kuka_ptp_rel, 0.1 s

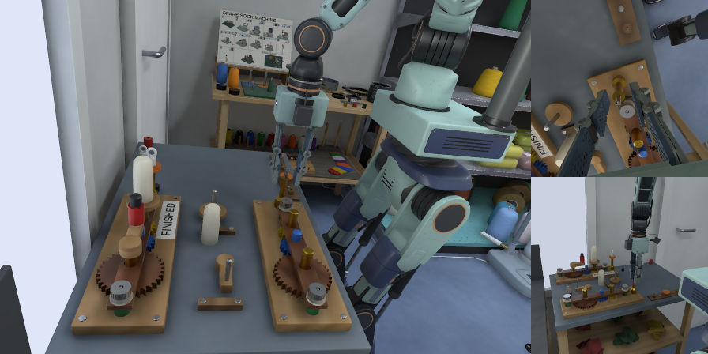R joints -60 39 -43 126 50 33 74, 380 152 105, 0 0 -100, -100 7 0, 35. Torso joints 425. Base. Camera 572 824 447, -19 -87 -46, -98 14 15

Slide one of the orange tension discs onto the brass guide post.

PTP_REL {A1 1.66, A2 -1.72, A3 -0.03, A4 1.89, A5 -0.74, A6 -1.11, A7 -5.27}
